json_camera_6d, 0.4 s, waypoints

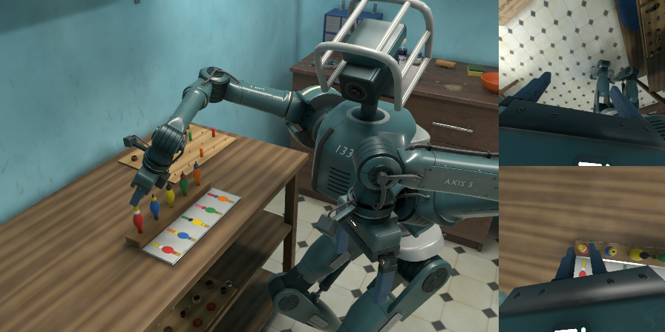R -289 81 1150, -48 68 55, 22 -52 83, 26. L 183 173 739, 1 85 53, -33 -50 80, 110. Base. Camera 822, -2 -85 -53
{"right": {"position": [-0.289, 0.081, 1.150], "rotation": [-0.852, -0.513, -0.100, 0.215, -0.519, 0.828], "gripper": 0.026}, "left": {"position": [0.183, 0.173, 0.739], "rotation": [-0.944, 0.186, -0.272, -0.329, -0.496, 0.803], "gripper": 0.110}, "base": [0.000, 0.000, 0.000]}

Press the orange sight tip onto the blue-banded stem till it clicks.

{"right": {"position": [-0.264, 0.047, 1.155], "rotation": [-0.847, -0.525, -0.084, 0.237, -0.515, 0.824], "gripper": 0.026}, "left": {"position": [0.183, 0.173, 0.739], "rotation": [-0.944, 0.186, -0.272, -0.329, -0.496, 0.804], "gripper": 0.110}, "base": [0.000, 0.000, 0.000]}
